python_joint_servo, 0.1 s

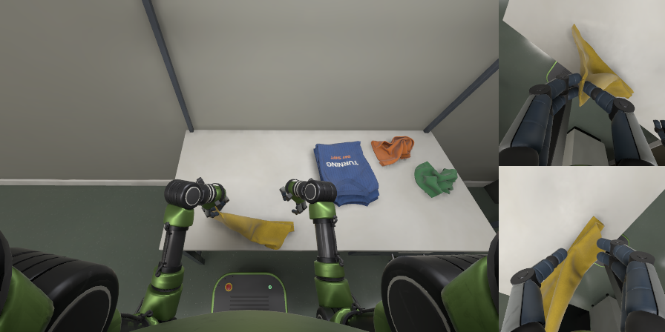R joints -1 -14 119 25 -73 141, 425 -170 1002, 0 0 -100, -77 -64 0, 44, tips 0 -31 145, 12 30 147, -12 30 147. L joints -10 -16 133 27 -87 141, 374 119 1072, 0 0 -100, 57 -82 0, 0, tips 0 8 145, 12 -9 147, -12 -9 147. Torso joints 803. Base. Head 0 57. Camera 101 0 1795, 54 0 -84, 0 -100 0
right.servo_j([-0.019, -0.237, 2.077, 0.432, -1.282, 2.463])
right.gripper.move(0.044)
right.move_thumb(0.000, -0.031, 0.145)
right.move_index(0.012, 0.030, 0.147)
right.move_middle(-0.012, 0.030, 0.147)
left.servo_j([-0.174, -0.279, 2.320, 0.473, -1.511, 2.452])
left.gripper.move(0.000)
left.move_thumb(0.000, 0.008, 0.145)
left.move_index(0.012, -0.009, 0.147)
left.move_middle(-0.012, -0.009, 0.147)
torso.move(0.803)
base.move(0.000, 0.000, 0.000)
head.move(0.001, 1.000)

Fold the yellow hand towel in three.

right.move_index(0.012, 0.029, 0.146)
left.servo_j([-0.243, -0.254, 2.301, 0.441, -1.488, 2.510])
left.move_thumb(0.000, -0.022, 0.127)
left.move_index(0.012, 0.014, 0.135)
left.move_middle(-0.012, 0.015, 0.134)
base.move(-0.003, 0.014, 0.002)
